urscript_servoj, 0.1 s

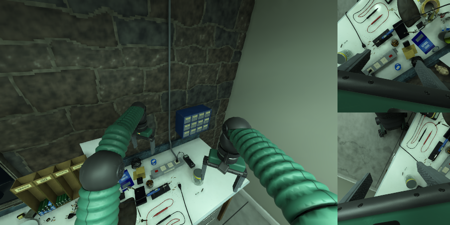R joints -20 13 1 79 0 88 22, 451 -46 1265, -1 0 -100, 0 100 0, 110. L joints 19 26 -1 67 0 87 -20, 519 359 1227, 0 0 -100, 0 100 0, 110. Torso joints 711. Base. Head 22 28. Camera 123 35 1727, 82 34 -47, 38 -92 0
servoj([-0.3543, 0.2231, 0.0255, 1.3856, -0.0062, 1.5332, 0.3789]) # right
rq_move(0) # right
servoj([0.3351, 0.4606, -0.0130, 1.1660, 0.0067, 1.5150, -0.3476]) # left
rq_move(0) # left
set_torso([0.711])
set_base([0.000, 0.000, 0.0000])
set_head([0.3920, 0.4816])

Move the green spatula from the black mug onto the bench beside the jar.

servoj([-0.3590, 0.2065, 0.0276, 1.4018, -0.0084, 1.5302, 0.3857]) # right
servoj([0.3401, 0.4422, -0.0137, 1.1884, 0.0088, 1.5077, -0.3530]) # left
set_base([0.032, -0.008, 0.0052])
